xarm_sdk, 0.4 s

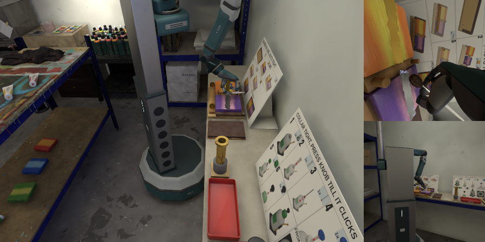R 248 -327 84, -20 -55 -81, 94 -34 0, 1, tips 18 34 106, 19 55 108, 7 45 63. Base. Camera -359 -1125 735, 29 72 -64, 91 -42 -6
arm.set_servo_cartesian([248.1, -327.2, 84.1, 179.7, 35.9, 70.0])
arm.set_gripper_position(5)
arm.move_thumb(17.9, 34.5, 106.1)
arm.move_index(19.4, 55.2, 107.7)
arm.move_middle(6.5, 44.8, 63.1)
base.move(0.0, 0.0, 0.0)

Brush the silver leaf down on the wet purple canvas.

arm.set_servo_cartesian([247.4, -327.4, 69.3, 179.8, 36.0, 69.9])
arm.set_gripper_position(0)
arm.move_thumb(18.7, 39.7, 103.8)
arm.move_index(20.1, 49.7, 104.8)
arm.move_middle(6.6, 44.8, 63.1)
base.move(0.2, 0.0, 0.0)
